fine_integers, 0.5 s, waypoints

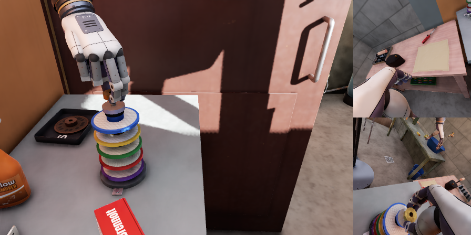R 532 -378 198, 0 2 -100, -9 100 2, 24, tips 14 28 124, 23 66 125, 6 67 125, -11 43 56, -22 42 51. L 466 207 216, 0 0 -100, -100 0 0, 96, tips 15 12 123, 21 -106 124, 4 -106 125, -13 -107 122, -28 -104 102. Base. Camera 663 61 410, -45 -73 -52, -85 53 -1
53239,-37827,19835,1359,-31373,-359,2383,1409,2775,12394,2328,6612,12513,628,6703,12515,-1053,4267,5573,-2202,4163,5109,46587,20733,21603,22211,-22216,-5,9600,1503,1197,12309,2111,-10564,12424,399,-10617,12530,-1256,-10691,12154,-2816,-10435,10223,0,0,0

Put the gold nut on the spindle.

53137,-37768,18906,1362,-31369,-363,920,1601,4849,11695,2226,5819,12286,587,5716,12124,-1075,4294,5534,-2136,4092,5135,46564,20774,21605,22211,-22214,3,9600,1502,1195,12310,2112,-10564,12424,399,-10617,12531,-1257,-10692,12153,-2817,-10435,10223,42,-28,2
